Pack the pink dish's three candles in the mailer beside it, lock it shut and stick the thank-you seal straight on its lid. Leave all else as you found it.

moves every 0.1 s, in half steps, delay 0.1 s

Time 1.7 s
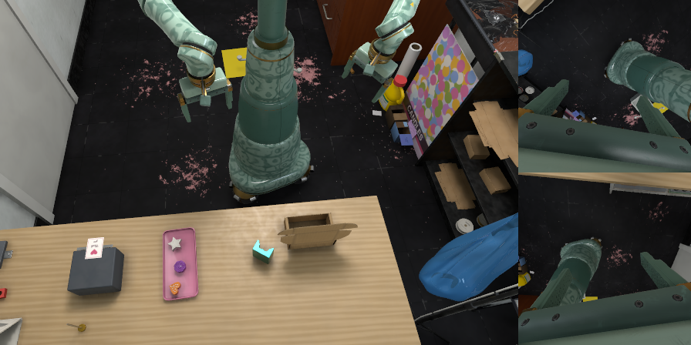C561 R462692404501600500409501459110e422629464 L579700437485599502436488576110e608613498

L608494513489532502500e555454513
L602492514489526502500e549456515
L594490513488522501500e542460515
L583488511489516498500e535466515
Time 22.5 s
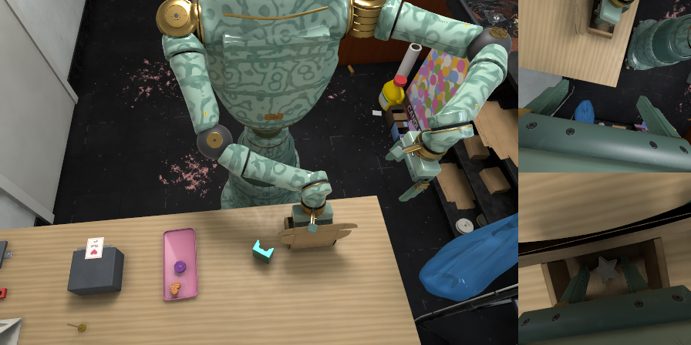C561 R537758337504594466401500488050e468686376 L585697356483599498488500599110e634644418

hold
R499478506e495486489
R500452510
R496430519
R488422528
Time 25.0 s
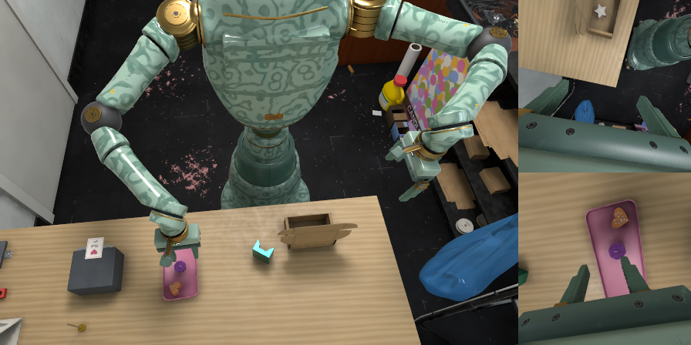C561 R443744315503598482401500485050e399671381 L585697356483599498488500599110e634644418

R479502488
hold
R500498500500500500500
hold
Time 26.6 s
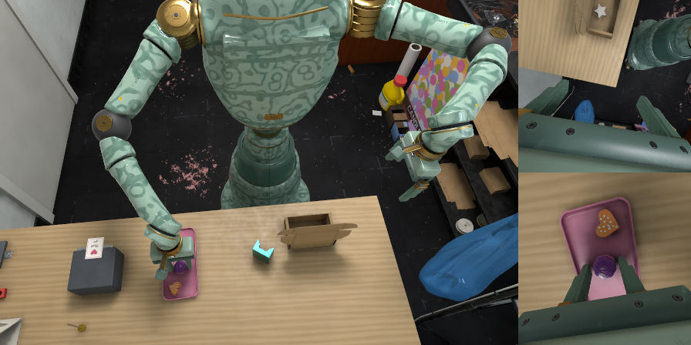C561 R440758313503599483401500484043e404676380 L585697356483599498488500599110e634644418

R500500500500500500496
hold
R500498500500500500496
hold
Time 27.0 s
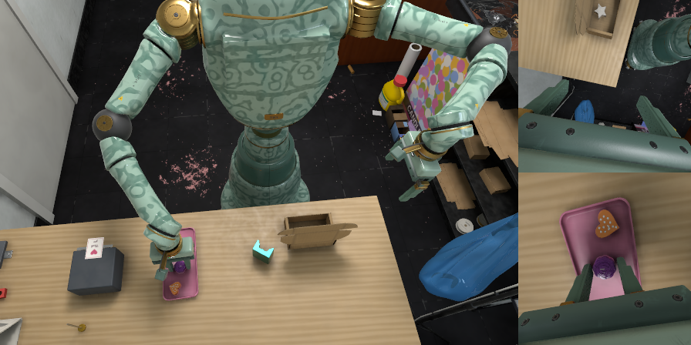C561 R440758313503599483401500484035e404676380 L585697356483599498488500599110e634644418

R499498503498500501496
hold
R500500500500500500496
R500500500
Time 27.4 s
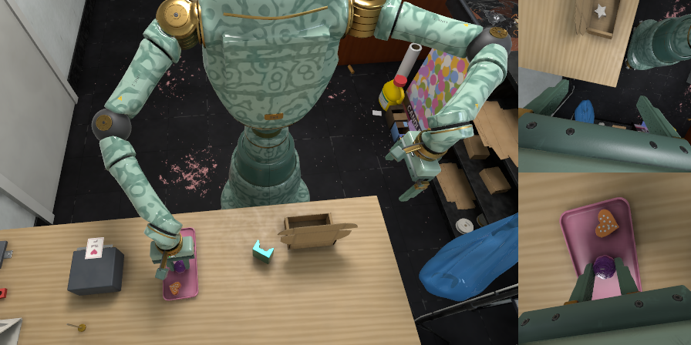C561 R440758313502598483401500484032e404676380 L585697356483599498488500599110e634644418

hold
hold
R498476501
R501452502
R512438506
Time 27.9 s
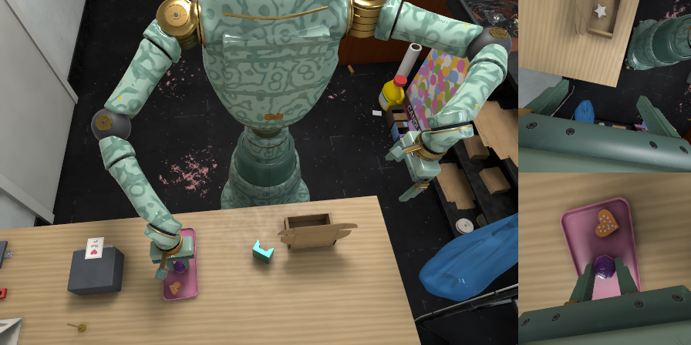C561 R440754313502598483401500484032e402674380 L585697356483599498488500599110e634644418

R525434515
R550452531500502500500
R575476545
R586488550502502499500
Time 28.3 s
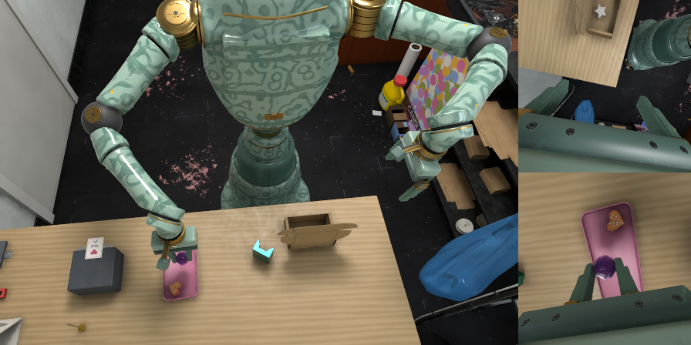C561 R451743319502598482401499485032e401670379 L585697356483599498488500599110e634644418

R587490552502502499500
R587490552
R587492552500502500500
R587492552e543498475
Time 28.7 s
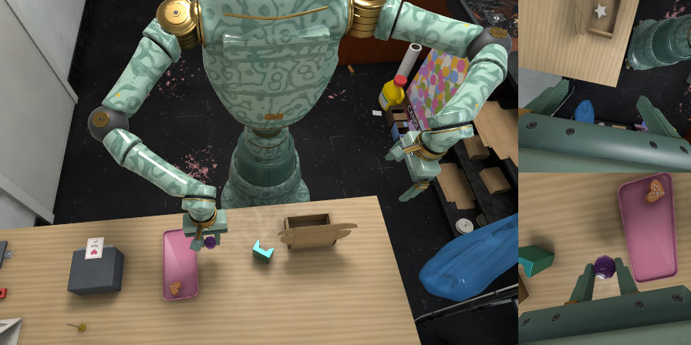C561 R468741329502598483401500486032e408671375 L585697356483599498488500599110e634644418

R587490549
R588492544502502499500
R592494538
R595496532
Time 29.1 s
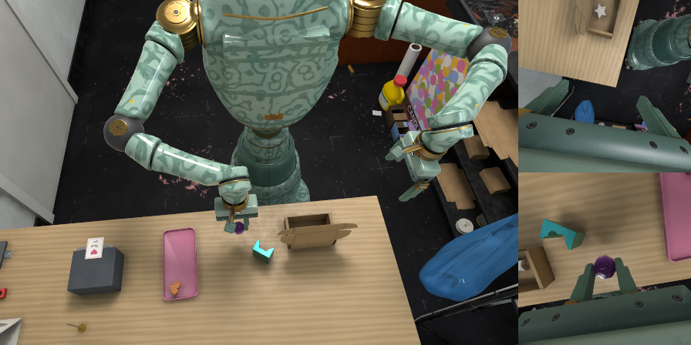C561 R488739339502598483401500488032e421671369 L585697356483599498488500599110e634644418

R596500523
R599502517
R598502512
R599502510
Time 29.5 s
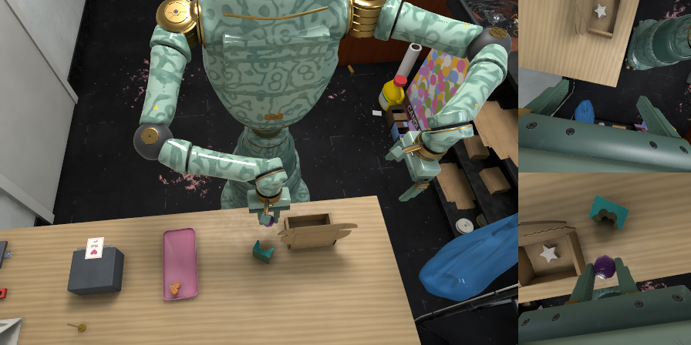C561 R510740343502599483401500488032e441673366 L585697356483599498488500599110e634644418

R599504510
R599504510
R593504509
R575502507499500498500
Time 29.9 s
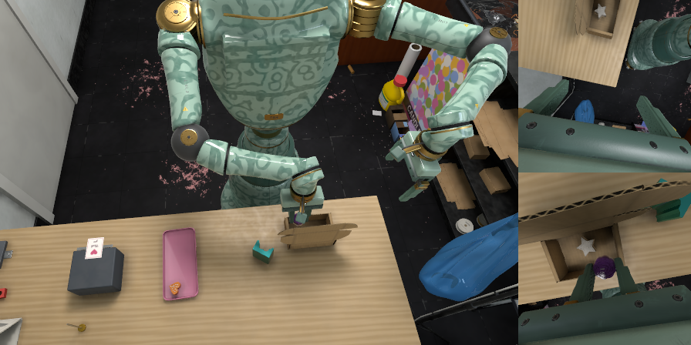C561 R532740345501599483401499488032e463674369 L585697356483599498488500599110e634644418

R552502505
R526500502
hold
hold
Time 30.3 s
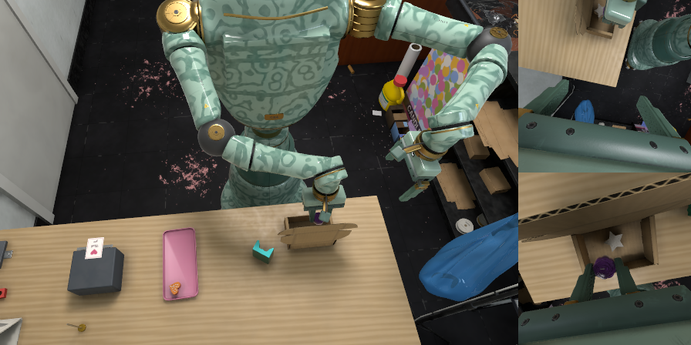C561 R542741346502598483401500488032e471674371 L585697356483599498488500599110e634644418

hold
hold
R501500502
R500508500
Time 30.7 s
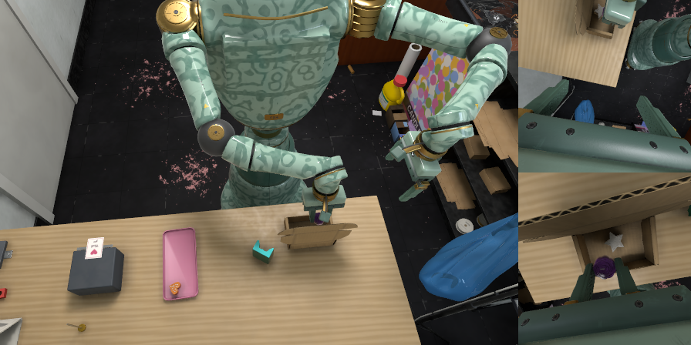C561 R542741346502598483401500488032e471674371 L585697356483599498488500599110e634644418

R500524500
R501540502
R502550506
R501550509
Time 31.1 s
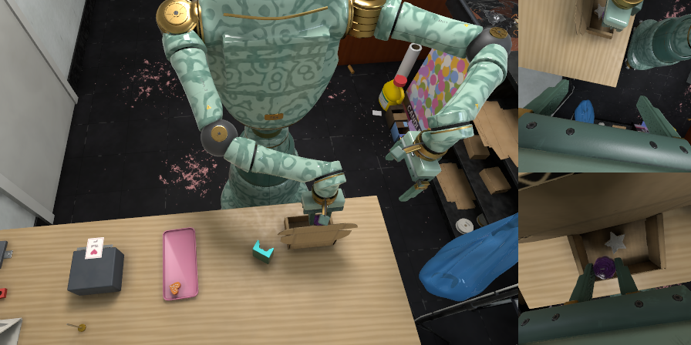C561 R542749346502598483401500488032e473679374 L585697356483599498488500599110e634644418

R502542511
R500532507500502500500
R499522503
R499514503
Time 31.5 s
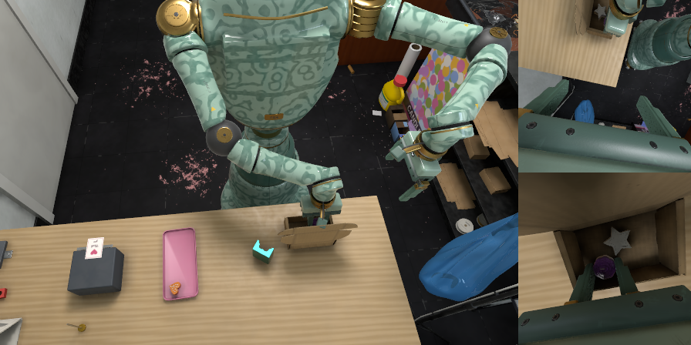C561 R542757347502598483401500489032e474682376 L585697356483599498488500599110e634644418

R500508500
R500504500500500500510
hold
hold
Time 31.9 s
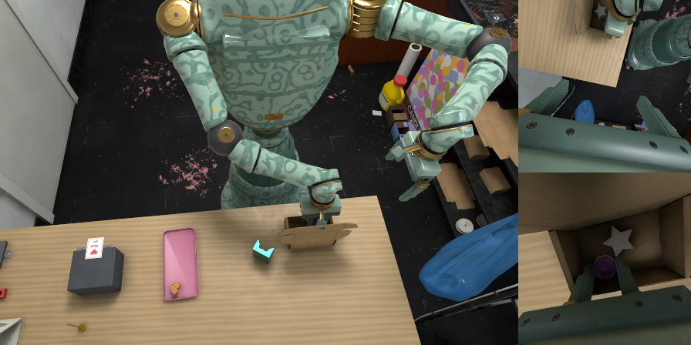C561 R543758347502598483401500489042e475683377 L585697356483599498488500599110e634644418

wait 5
R498498501
hold
hold
R500498500
hold
R500494500
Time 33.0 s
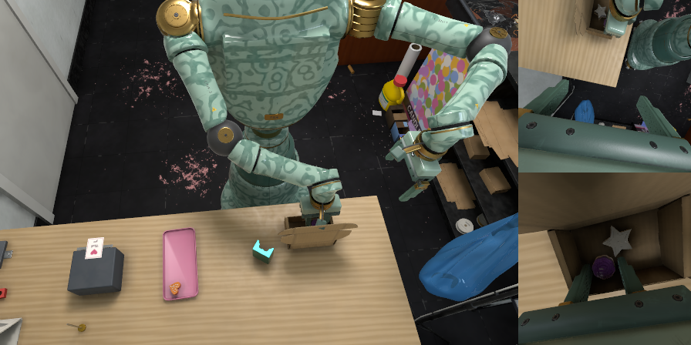C561 R542758347502598483401500489042e475683377 L585697356483599498488500599110e634644418

R500476500
R498452501
R495428503
R486416505e471456469
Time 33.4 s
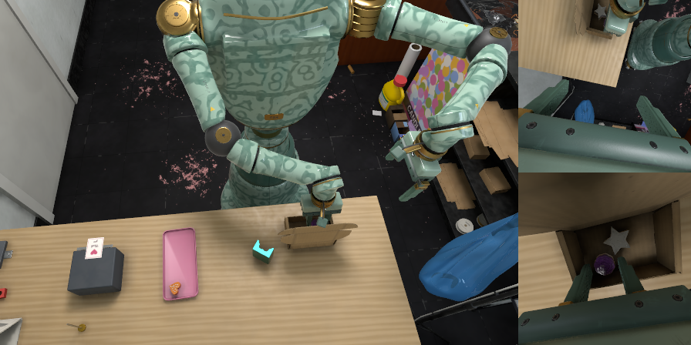C561 R542751347502598483401500489042e472679373 L585697356483598498488500599110e634644418

R454434500e443462464
R419464492500500500500
R402486488
R398496486
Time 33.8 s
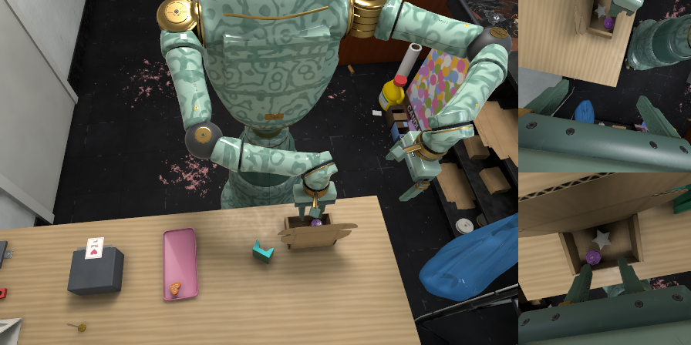C561 R527738346503598482401501489042e455673367 L585697356483598498488500599110e634644418

R398498486
R398498486
R397500484
R396502479
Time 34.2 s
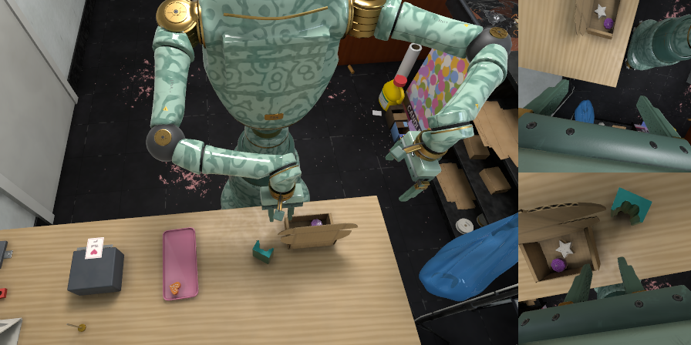C561 R507738344503598482401501489042e433672367 L585697356483598498488500599110e634644418

R400502472
R405504461498498501500
R411504452
R417504443498500501500
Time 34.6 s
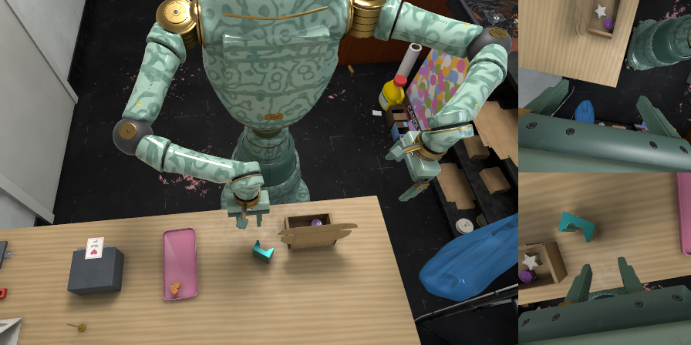C561 R486739337503598482401500488042e415671371 L585697356483598498488500599110e634644418

R420506436497498499500
R420506434496498501507
R421506435496498501500
R422506437
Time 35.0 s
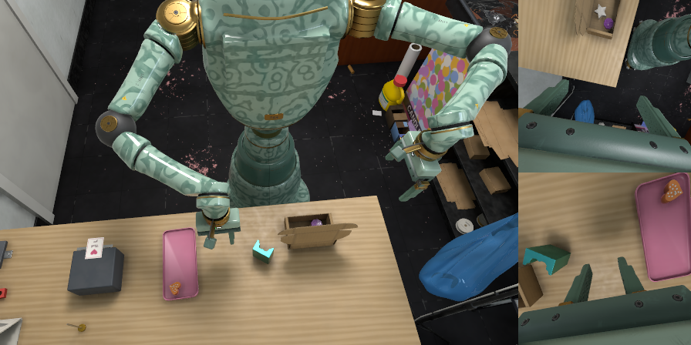C561 R468740323503598480401500486049e407671375 L585697356483599498488500599110e634644418

R422506437497498499500
R423506434496498501500
R424506436496498501500
R426506439
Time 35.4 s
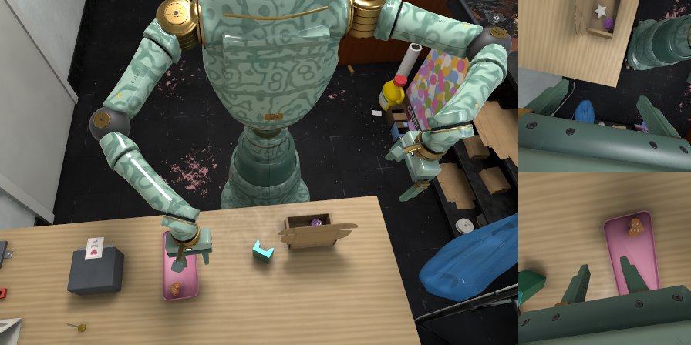C561 R450742308504598478401500485049e406671376 L585697356483599498488500599110e634644418

R442504450497500499500
R460504467496500501500
R480500482
hold
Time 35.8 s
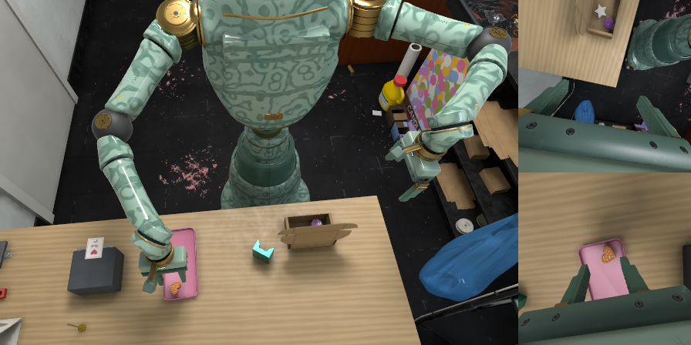C561 R438743299504597476401500484049e407672376 L585697356483599498488500599110e634644418

R500498500
hold
R501504502
R501520502
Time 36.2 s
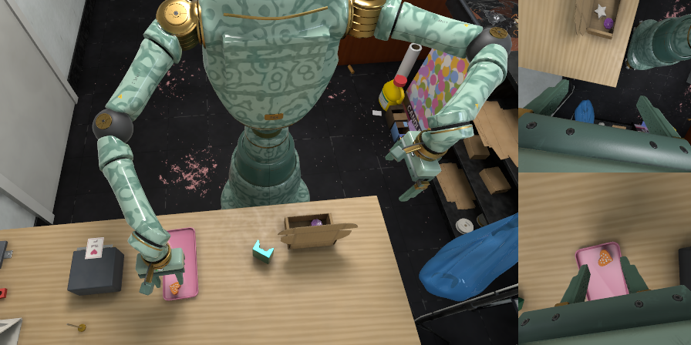C561 R438743298504597476401500485049e407672376 L585697356483599498488500599110e634644418

R501538502500500500496
R501544502
R501542502500500500497
R501536502
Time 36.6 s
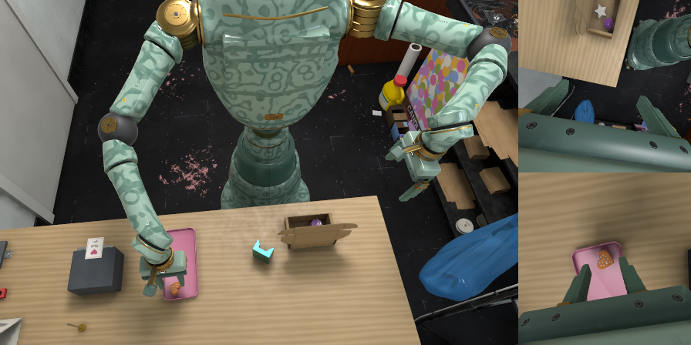C561 R438751298504597476401500484042e411676375 L585697356483599498488500599110e634644418

R499528503
R498516501
R500508500
hold
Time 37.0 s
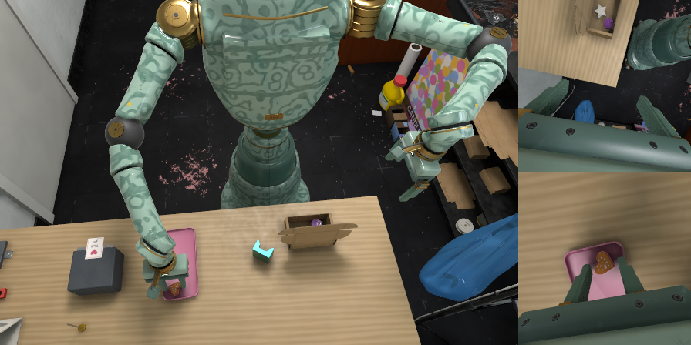C561 R438757298504597476401500485042e413678376 L585697356483599498488500599110e634644418

R501500502
R501500502500500500496
hold
R500498500500500500496
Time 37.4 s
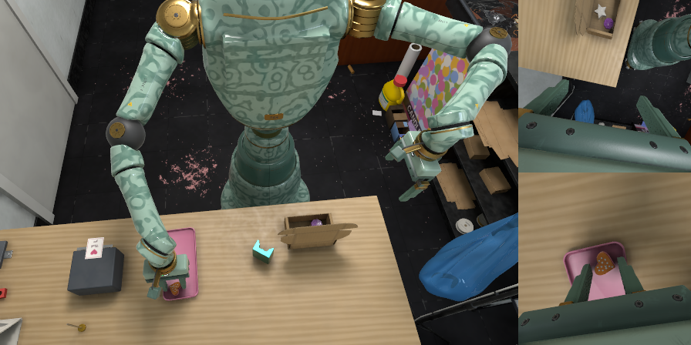C561 R439757298504597476401500484038e413678375 L585697356483599498488500599110e634644418

hold
R500498500500500500496
hold
R498500501500500500496
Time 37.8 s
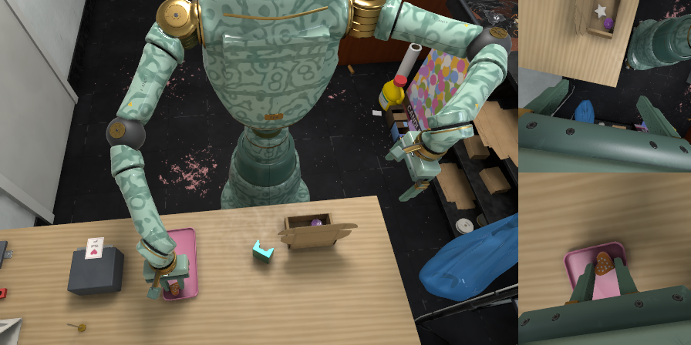C561 R439757298504597476401500484031e413678375 L585697356483599498488500599110e634644418

hold
hold
R501500502
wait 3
R500474500e487482499
R502448503e474468498
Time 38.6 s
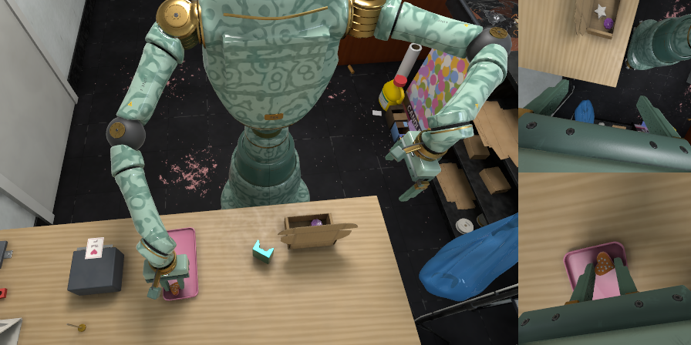C561 R439755298504597476401500484031e412677375 L585697356483599498488500599110e634644418

R514434513
R530434526
R553454546
R572480562500502500500
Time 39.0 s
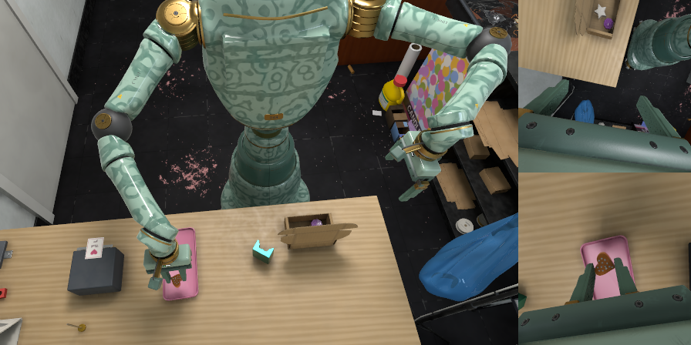C561 R445742304503597476401500485031e405671376 L585697356483599498488500599110e634644418

R582492570
R583492571502502499500
R583492571
R583492571500502500500
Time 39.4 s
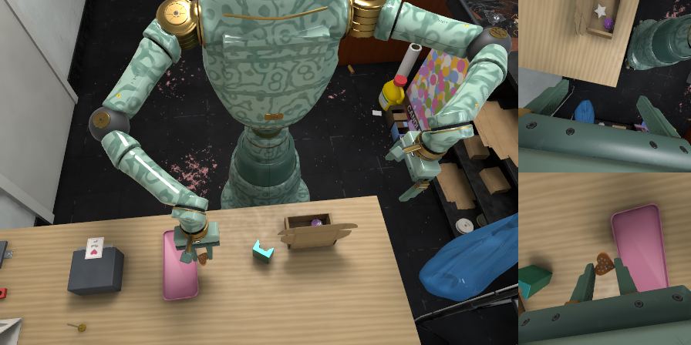C561 R464741319503597476401500486031e406671376 L585697356483599498488500599110e634644418

R585492570500502500500
R584492569502502499500
R584492566
R588494561500502500500
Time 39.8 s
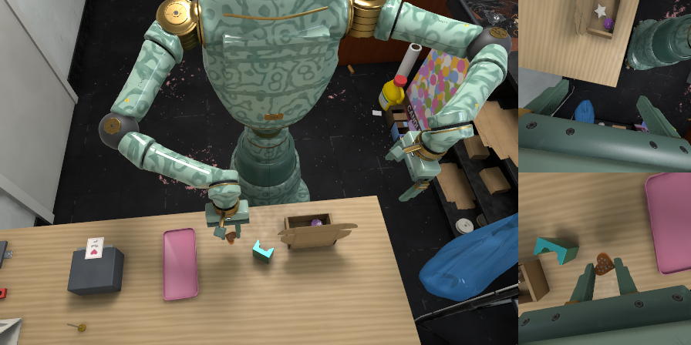C561 R485739336503597476401500488031e414673373 L585697356483599498488500599110e634644418

R595498549e575504475
R601500537e586504477
R605502525e594508481
R606506517e600510490
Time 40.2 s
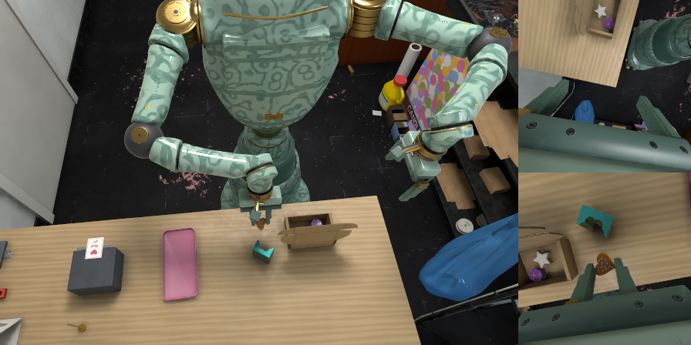C561 R508739343502597476401499489031e433674367 L585697356483599498488500599110e634644418

R606506512
R601504508501500497500
R582504506
R559502505
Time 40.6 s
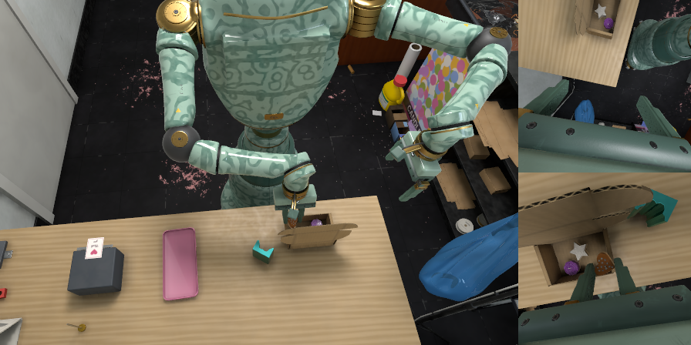C561 R526740344502597476401500489031e454676368 L585697356483599498488500599110e634644418

R529500504
hold
hold
R499500498
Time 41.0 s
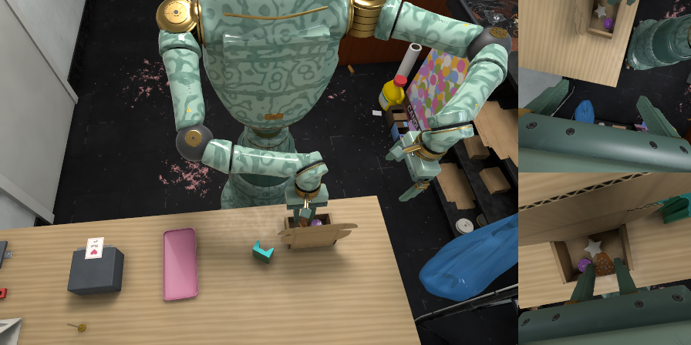C561 R530740344503597476401500489031e457676368 L585697356483599498488500599110e634644418

R500500500
R499502503
R498516504503500501500
R496532505507500503500
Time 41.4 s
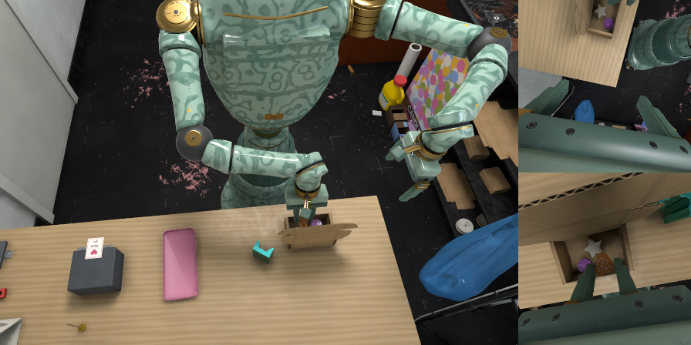C561 R530743345503597478401500489031e458677369 L585697356483599498488500599110e634644418

R497544507508500502500
R498550511
R498544508
R498534504500502500500
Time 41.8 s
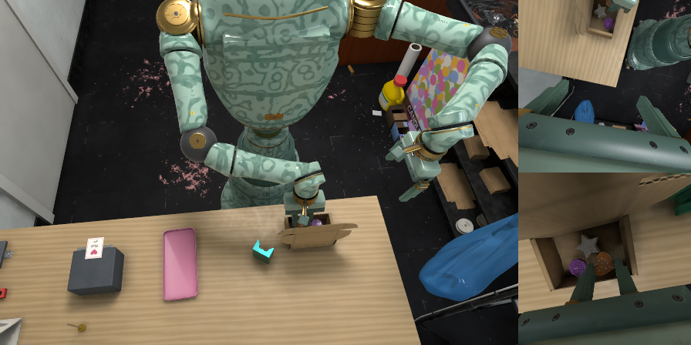C561 R530753346502598481401500489031e459682371 L585697356483599498488500599110e634644418

R498524501
R499520503
R498512501
R498506501500500500510
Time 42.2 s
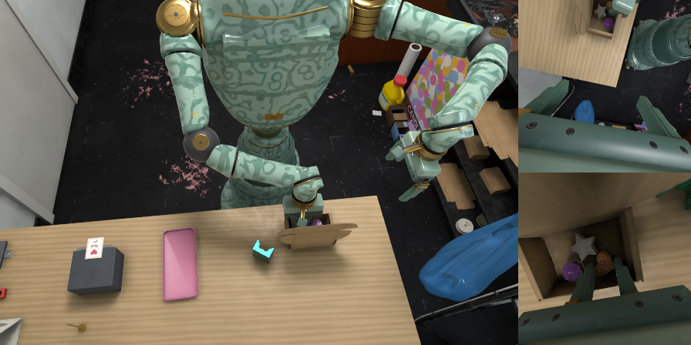C561 R529757346502598481401500489031e460684373 L585697356483599498488500599110e634644418

R500502500500500500509
hold
hold
hold
hold
